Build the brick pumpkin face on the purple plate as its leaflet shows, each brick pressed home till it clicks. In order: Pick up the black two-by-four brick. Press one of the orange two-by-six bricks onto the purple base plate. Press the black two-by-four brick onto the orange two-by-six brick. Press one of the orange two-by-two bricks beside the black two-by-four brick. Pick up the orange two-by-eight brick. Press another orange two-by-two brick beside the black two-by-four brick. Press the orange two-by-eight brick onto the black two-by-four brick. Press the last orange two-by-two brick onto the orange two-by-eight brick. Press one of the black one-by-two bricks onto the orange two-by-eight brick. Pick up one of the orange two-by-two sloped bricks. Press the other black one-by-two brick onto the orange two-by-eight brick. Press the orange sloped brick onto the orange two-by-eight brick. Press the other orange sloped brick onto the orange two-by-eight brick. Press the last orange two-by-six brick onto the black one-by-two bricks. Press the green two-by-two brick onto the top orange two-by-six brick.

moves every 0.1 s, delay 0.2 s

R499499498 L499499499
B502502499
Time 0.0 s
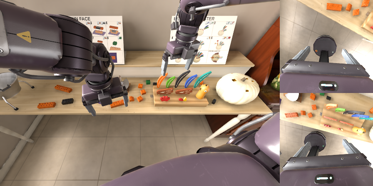C550 R540578347500600500594500535110e588497288 L473591306500600500594500535110e436484243

R500499499 B508507495
L499500499 B516515491
L497501500 B524522487
B532528483
B538533479
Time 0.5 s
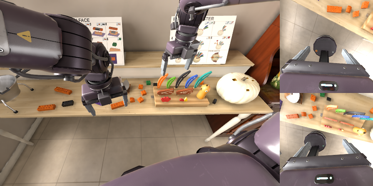C550 R539578348500600500594500535110e586497290 L472591306499600500594501535110e434484244

B542537476
B545540474
B548542473
B549542472
B549542473
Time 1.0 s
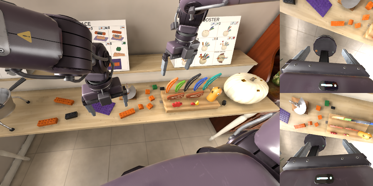C550 R539578347500600500594500535110e587497289 L473591306500600500594500535110e436484244

B547541474
B543538476
B539534478
B533529481
B526523485
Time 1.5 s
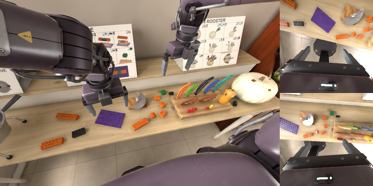C550 R540578347500600500594500535110e589497288 L473591305500600499594500535110e437484243

B519517490
B511510494
hold
hold
hold
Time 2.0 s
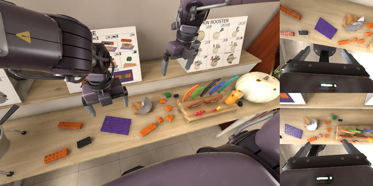C550 R540578347500600500594500535110e590496287 L473591305500600499594500535110e437484242

hold
hold
hold
hold
hold
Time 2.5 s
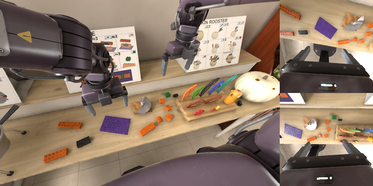C550 R540578347500600500594500535110e588497288 L473591306500600499594500535110e436484243

hold
hold
hold
R500499499
R503498499
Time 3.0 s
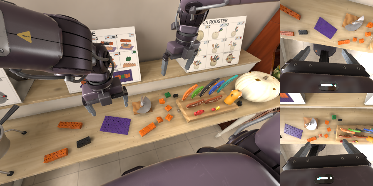C550 R540578347500600500594500535110e588497288 L473591306500600500594500535110e436484243

R506497499501501501500
R510497499
R513497499501501501500
R516497499502502501500e508501491
R518497499502502502500e510502489
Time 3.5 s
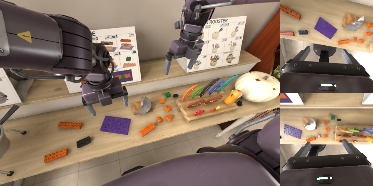C550 R545577348498600501594501533110e591498286 L473591306500600500594500535110e436484243

R519497498502502502500e513504489
R521498497502502502500e515506489
R523500496502501503500e517508487
R523501495502501504500e518509486
R522503494502501504500e518511486
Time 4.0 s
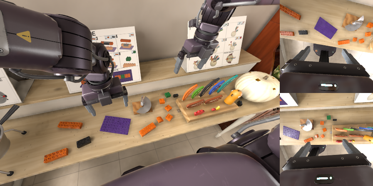C550 R556577347493600505595505531110e600501279 L473591306500600500594500535110e436484243

R521506493501500505500e518514486
R518508491501499506500
R515511490501499506500
R511514489501497506500
R507516489501496507500
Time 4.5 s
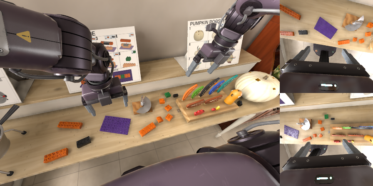C550 R567581344483598507594514531110e611510270 L473591306500600500594500535110e436484243

R502517488500495507500e518527494
R496519488500493508500e517531497
R491520489501491508500e514531499
R485520489501490508500e512531502
R479520488501488508500e510532506
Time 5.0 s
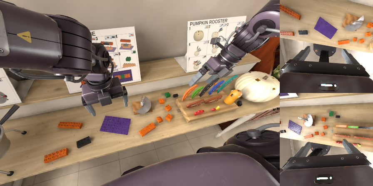C550 R567592338467594505586528542110e621525266 L472591306500600499594500535110e435484243

R474519488502486507500e507532510
R471517489503485507500e504532513
R468515488503483506500e502531517
R465512487503482505500e500526520
R464510486504480505500e497522522
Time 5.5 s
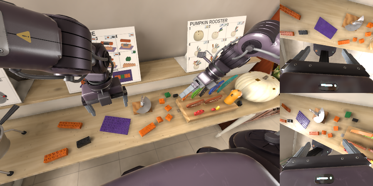C550 R552602333454589497567536565110e624542271 L472591306500600500594500535110e435484243

R465508486505480504500e495519523
R466506486506479503500e492515525
R468506485506479501500
R470505484507479500500
R474504484507479499500e489504525
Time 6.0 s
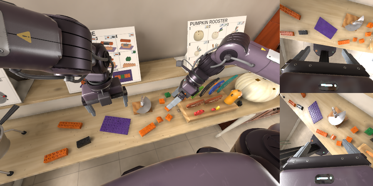C550 R534607325452587487534532588110e621552284 L473591306500600500594500535110e436484243

R478503485507479498500e488499524
R482502487508479497500e487493523
R486502488508480496500e487490522
R491503489508482495500e486486518
R495503491508482495500e486486516
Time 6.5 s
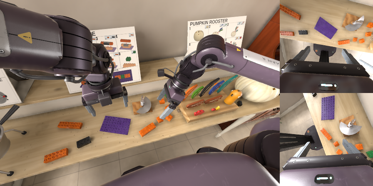C550 R523609318462591482496518598110e614550296 L473591306500600499594500535110e436484243

R498502493508483494500e486485515
R500503494508485493500e488482513
R503502496508486493500e489482510
R505501498507487493500e490482508
R507501499506489493500e490482506
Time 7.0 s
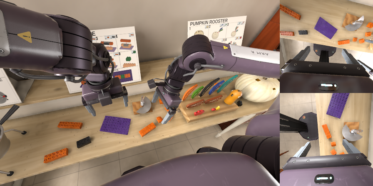C550 R522611315479597487467506594110e607541303 L473591306500600500594500535110e436484243

R508500500506490493500e491484505
R508500501506491494500e492485503
R508499501505492494500e493485502
R508499501504494495500e493487501
R507499501503495495500e495488501
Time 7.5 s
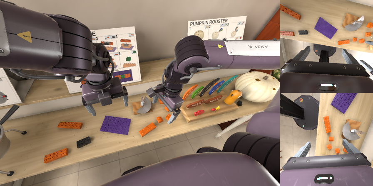C550 R527612316493600495450501587110e603532305 L473591306500600500594500535110e436484243

R506498502503496496500e495491501
R504498501503497497500e496492500
R503499500502498498500
R502499499501498498500
hold
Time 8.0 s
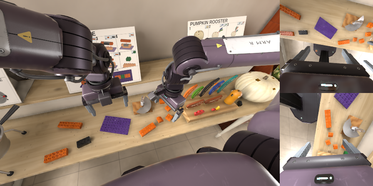C550 R530611317499600500444500583110e601528305 L473591306500600499594500535110e436484243

R500499499500500500500
hold
hold
hold
hold
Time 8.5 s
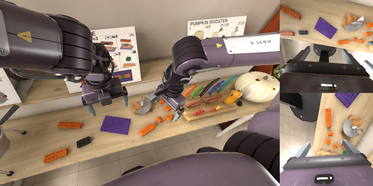C550 R530611317500600500443500582110e601528305 L473591306500600500594500535110e436484243

R499499498
R498499497
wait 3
L498501498500498500460
L495504497500495500460e492504506
L491508496500491500460e484508510
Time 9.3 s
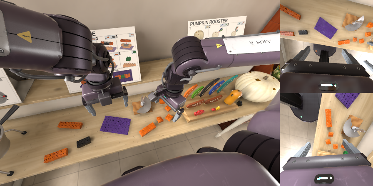C550 R530611317500600500443500582110e601527305 L473591306500600500594500535110e436484243

L488512496500488500500e480510512
L485514495500485500500e479511512
L484515494500484500460e481510510
L485516494501483500467e481511509
L484516494501483500500e479514510
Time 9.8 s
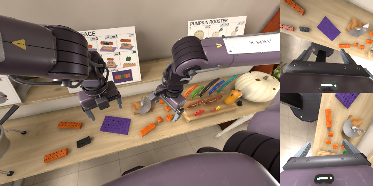C550 R530611317500600500443500582110e601527305 L467597304500600499584500555081e425489248

L484516494500483500500e481513508
L484516494500483500500
L484516494500483500500
L484515494500483500500e483513506
L484516494500483500500e478518507
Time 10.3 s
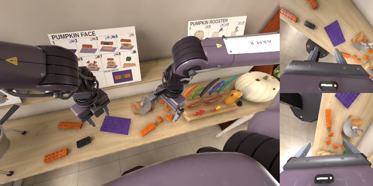C550 R530611317500600500443500582110e601527305 L459607301500600500561500579056e416495251

L484516494500483500500e477521507
L484516494500483500500e477522506
L484515494500483500500e478523504
L484515494500483500500e478524503
L485516494501483501500e479524502
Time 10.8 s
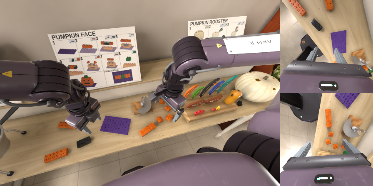C550 R530611317500600500443500582110e601528305 L450616299501600499532500595056e403507254

L484516494501483501500e481524501
L484516494500483500500e484521499
L484516495500482500500e484520497
L484516495500482500500e484522496
R500499499 L485516495500483500500e486519496
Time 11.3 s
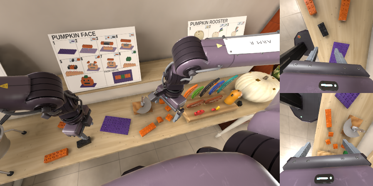C550 R530611317500600500443500582110e601528305 L440626296500600500495500600056e392519253

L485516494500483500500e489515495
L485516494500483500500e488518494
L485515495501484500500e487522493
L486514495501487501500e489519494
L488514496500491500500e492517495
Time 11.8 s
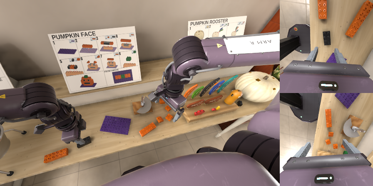C550 R530611317500600500443500582110e601527305 L433634294500600500466500594056e384529249

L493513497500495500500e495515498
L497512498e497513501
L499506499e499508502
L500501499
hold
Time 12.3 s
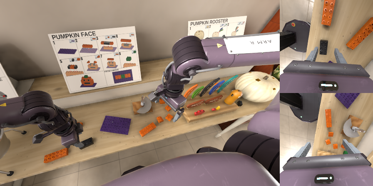C550 R530611317500600500443500582110e601527305 L428641292500600500455500589056e382536247

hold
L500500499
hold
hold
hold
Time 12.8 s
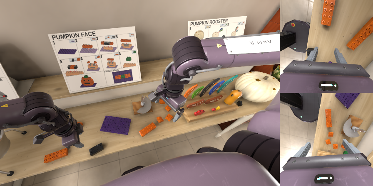C550 R530611317500600500443500582110e601528305 L428642292500600500455500589056e381537247

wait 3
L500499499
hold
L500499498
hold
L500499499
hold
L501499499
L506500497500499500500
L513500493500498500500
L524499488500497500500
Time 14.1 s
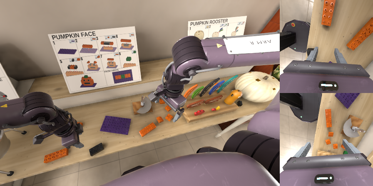C550 R530611317500600500443500582110e601528305 L429641292500600500455500589056e382537248

L533499484500496500500
L534501484500496500500
L530502486500497500500
L519505490
L509509495
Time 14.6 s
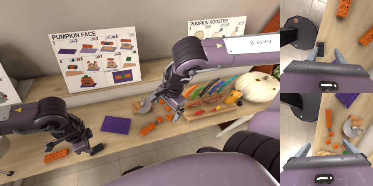C550 R530611317500600500443500582110e601528305 L443642285500600500449500586056e387538257

L502507498
hold
L500499499
hold
hold
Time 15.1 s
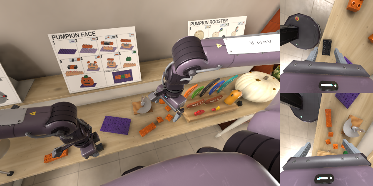C550 R530611317500600500443500582110e601528305 L447645284500600500449500586056e388540259

hold
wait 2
L499507500
L499515500
L499517499
L499514499
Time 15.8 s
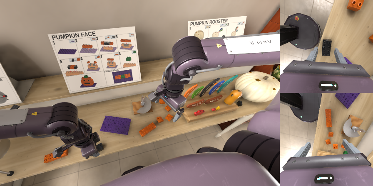C550 R530611317500600500443500582110e601528305 L447648284500600500449500586056e388542260

L500507499
hold
L500500499
L500500499500500500460
L500499499500500500460
L500499499500500500460
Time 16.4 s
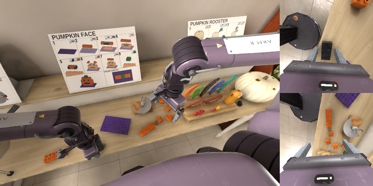C550 R530611317500600500443500582110e601528305 L447652284500600500449500586056e388544261

L500499499501500500460
L500500499501500500462
hold
R499500499500500500460 L500499499
R496502498500500500460 L500495499e501494500
R491506496500500500460 L498490499
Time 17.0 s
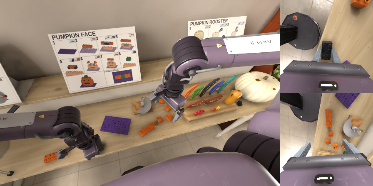C550 R530611317500600500443500582110e601528305 L447652284500600500449500586030e388544261

R483513493500500500460 L492483500500504500500
R476519490501500500467 L483478502500508500500
R472527489 L470482503499512500500
R472533489500500500500e461502525 L460488504499515500500e479497466
R477538491e463508523 L456491505500515500500e479505463
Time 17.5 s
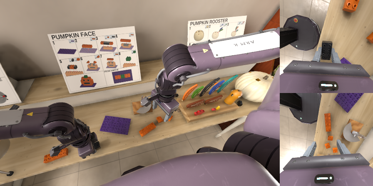C550 R522618314500600500443500582059e589526314 L442644285500600501457499590030e384537253

R482539493e469516520 L457492505500514500500
R490536495e478518515 L465493503500512500500
R496529497 L474494503500509501500
R500520499 L482495502500507501500
R501513500e498513503 L488497501500505500500
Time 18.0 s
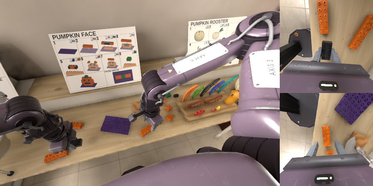C550 R512639310501600500443501582056e574534323 L421640287501600500481500598030e377538236

R501506499e501509502 L495498500
L499499500
hold
hold
hold
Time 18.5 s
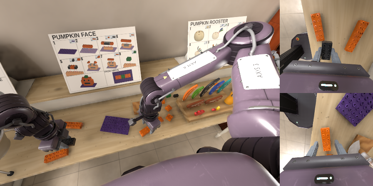C550 R512644310500600500443500582056e573537324 L416639288501600500487500599030e376538234

hold
R501500500
R502500500
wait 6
R500507499
R500514498
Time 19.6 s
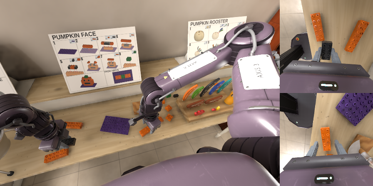C550 R512644310500600500443500582056e574537324 L416639288500600500487500599030e376538234

R501516499e497516503
R501514499e502520502
R501508499
hold
hold
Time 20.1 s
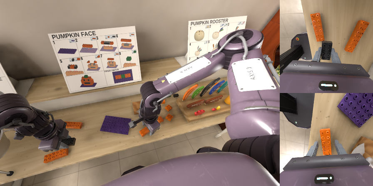C550 R512650310500600500443500582056e573543325 L416638288501600500487500599030e376538233

R500499499500500500460
R500499500500500500460
R501499500500500500460
hold
R501500499500500500460 L501499499
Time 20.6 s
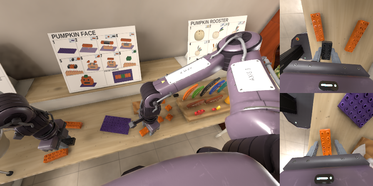C550 R512650310500600500443500582041e573543325 L416638288501600500487500599030e376538234

hold
R500499499
R500494499
R499489499
R493484500500505500500
R485482502500511500500
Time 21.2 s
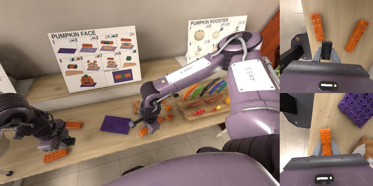C550 R512649310500600500443500582030e574542325 L416638288501600500487500599030e376538234

R476488504500514500500
R468495505500516500500
R465499505500516500500
R465499505501516501500
R466499506501517501500
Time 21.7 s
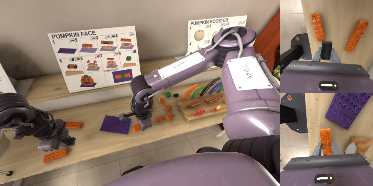C550 R499643312500600500464501593030e561541328 L416638288500600500487500599030e376538234

R466499505500517500500e468502502
R466499505500516500500
R466499505500516501500
R468499505500516501500
R471499505501514500500
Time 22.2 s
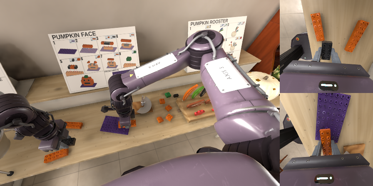C550 R480644315501600500495500600030e544545328 L416639288500600500487500599030e376538234

R477502503501509500500
R485505502500504501500
R493506501500501501500
R499505500
R501503500
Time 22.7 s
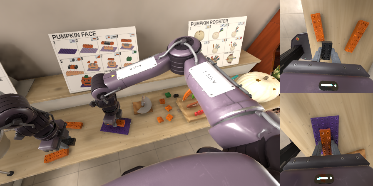C550 R467645317500600500513500599030e535548326 L416639288501600500487500599030e377538234

hold
hold
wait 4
R501500500
R502502500
R502503499
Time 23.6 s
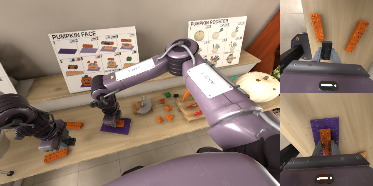C550 R467646317500600500513500599030e534548326 L416639288501600500487500599030e377538234

R501503499
R501502499
R501502500
R501503500
R501503499
